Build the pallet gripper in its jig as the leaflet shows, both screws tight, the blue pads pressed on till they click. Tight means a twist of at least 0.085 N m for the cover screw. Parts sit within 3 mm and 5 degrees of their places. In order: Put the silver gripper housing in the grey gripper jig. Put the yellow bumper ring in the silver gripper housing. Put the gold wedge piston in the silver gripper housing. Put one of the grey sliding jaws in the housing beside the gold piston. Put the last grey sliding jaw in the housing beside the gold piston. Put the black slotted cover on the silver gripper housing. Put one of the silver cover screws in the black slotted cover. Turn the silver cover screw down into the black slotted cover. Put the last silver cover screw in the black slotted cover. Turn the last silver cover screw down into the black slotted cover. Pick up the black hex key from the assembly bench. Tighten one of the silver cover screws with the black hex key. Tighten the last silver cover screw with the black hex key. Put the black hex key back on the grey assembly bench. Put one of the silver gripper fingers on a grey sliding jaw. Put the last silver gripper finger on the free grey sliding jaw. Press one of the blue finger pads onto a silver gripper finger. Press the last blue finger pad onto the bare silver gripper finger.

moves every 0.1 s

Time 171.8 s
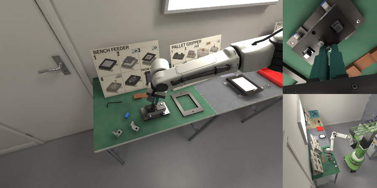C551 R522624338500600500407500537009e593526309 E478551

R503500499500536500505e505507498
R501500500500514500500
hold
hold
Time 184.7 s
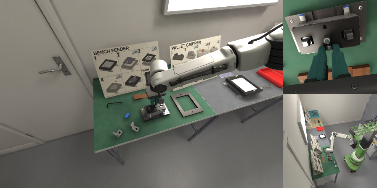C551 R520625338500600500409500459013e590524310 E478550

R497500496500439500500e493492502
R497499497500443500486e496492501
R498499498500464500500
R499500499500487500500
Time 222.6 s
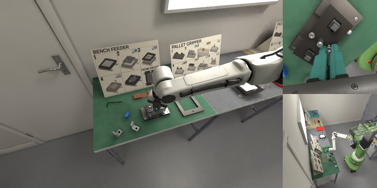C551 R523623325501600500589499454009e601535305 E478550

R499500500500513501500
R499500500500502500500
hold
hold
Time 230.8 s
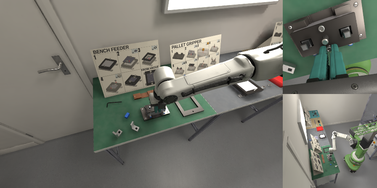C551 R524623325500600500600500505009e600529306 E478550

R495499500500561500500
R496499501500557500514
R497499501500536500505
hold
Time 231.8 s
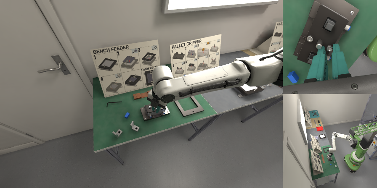C551 R523623325500600500582500443014e601535305 E478550

R502500499500475500500
R504500498500450500500e497484503
R504500498500440500500e498478503
R504499500500440500500e496481503
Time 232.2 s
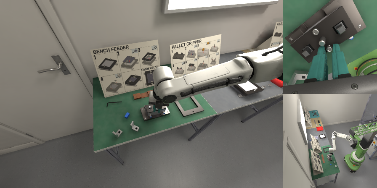C551 R524623325500600500600500497014e600530306 E478550

R505500501500440500500e496481503
R505499502500439500500
R504500502500439500500
R503499503500443500486
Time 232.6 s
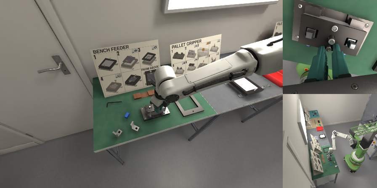C551 R526623326500600500565500576014e598522307 E478550

R501500502500464500500
hold
R500499500500498500500
hold
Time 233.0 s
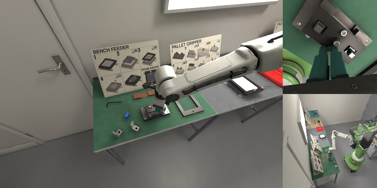C551 R526623326500600500538500592009e597521307 E478550

hold
R500499500500504500500
R499499499500525500500e503505499
R498499497500547500500
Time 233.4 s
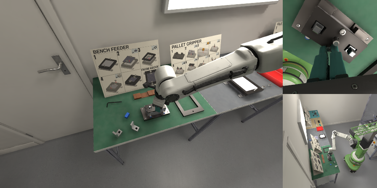C551 R526623326501600500551500586008e598521307 E478550

R497499497500558501500e507514498
R496499497500560501500
R496499498500561500500
R495499499500561500500e503516498
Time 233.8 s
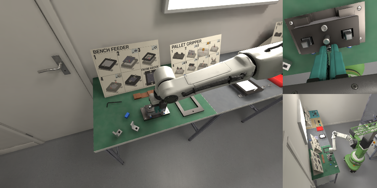C551 R524623325500600500599500517008e600529306 E478550

R495499500500561500500e502516498
R495499501500557500514e501516498
R497499501500536500506
hold
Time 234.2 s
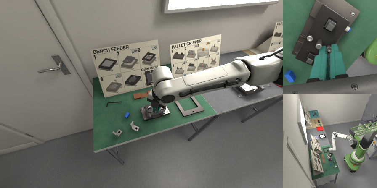C551 R523623325501600500583500445008e601535305 E478550

R500499500500502501500
hold
hold
R500500500500495500500
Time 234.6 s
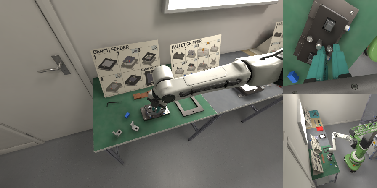C551 R523623325500600500582500443014e601535305 E478550

R501500499500475500500
R503500498500453500500
R505500499500442500500e497481503
R505499500500440500500e495479504
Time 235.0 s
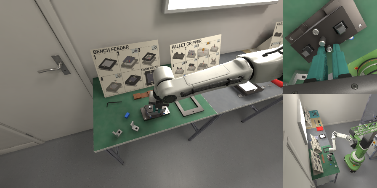C551 R524623325500600500599500486014e600530305 E478550

R505499501500439500500e496480504
R504499501500439500500e497484502
R504499503500439500500e496484502
R503500503500443500486e495486502
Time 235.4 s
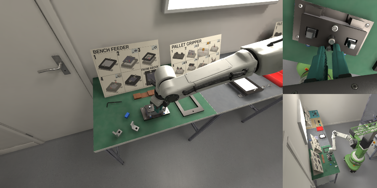C551 R526623326500600500565500576014e598522307 E478550

R502500502500464500500
hold
R500499500500498500500
hold
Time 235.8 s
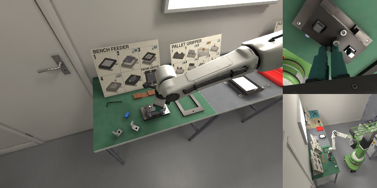C551 R526623326500600500538500593009e597520307 E478550

hold
R500499500500504500500
R499499499500525500500
R498499498501547500500e506510498
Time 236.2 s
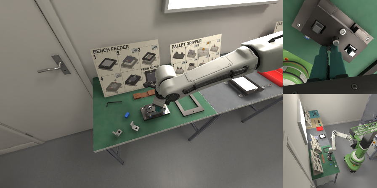C551 R526623326500600499551500586008e598521307 E478550

R496499497501558500500
R496499498500561500500e504514498
R495499499500561500500e503517498
R495499500500561500500e505517497
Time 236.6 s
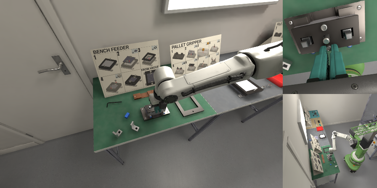C551 R524624325501600499599499517008e600528306 E478550

R495499501501561500500e504518497
R496499502501556500515e503518497
R497499502500536500506e502511498
R499499501
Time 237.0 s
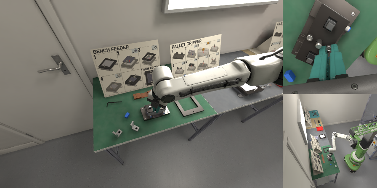C551 R523623325500600499584499445008e601535305 E478550

hold
hold
hold
hold
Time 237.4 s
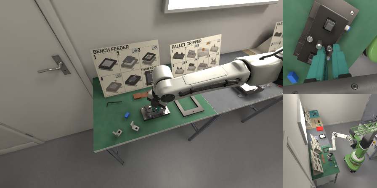C551 R523623325500600500583499444014e601535305 E478550

hold
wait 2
R502500499500476500500
R503500498500451501500e499484502
R504499499500440501500
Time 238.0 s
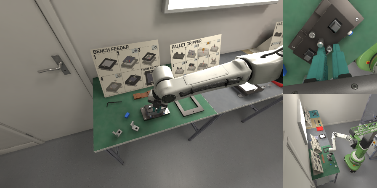C551 R523623325500600500597500475014e600532305 E478550

R505499500500440500500
R505500501500439500500e496483503
R504499502500439500500e495480503
R503499502500439500500e496483502
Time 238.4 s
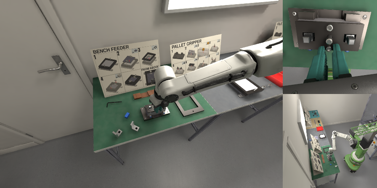C551 R525623325500600500580500560014e599524306 E478550

R503499503500444500486e495485502
R502500502500464501500
hold
R500501500500498500500
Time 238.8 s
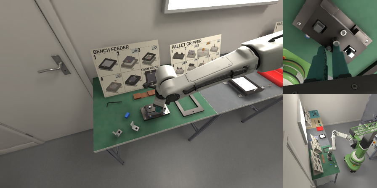C551 R526623326500600500538500592014e598520307 E478550

R500499500
hold
R500499500500504500500
R499499499500525500500
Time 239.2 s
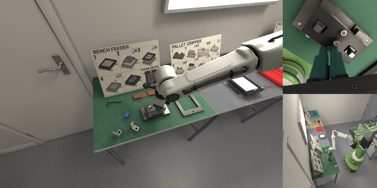C551 R526623326500600500540500592009e597520307 E478550

R498499497500547500500e505511498
R497499497500558500500
R496499498500560500500
R495499499500561500500e503517498
